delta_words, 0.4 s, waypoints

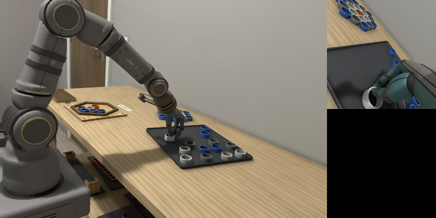R 67 348 871, 0 100 0, 78 0 63, 0, tips 13 35 104, 18 44 106, 4 44 105. Base. Camera 374, 3 28 96, 100 -10 0

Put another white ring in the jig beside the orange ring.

R left 34 up 27 away 27 ccw 3t501508497i499493498m500497499 B500500500
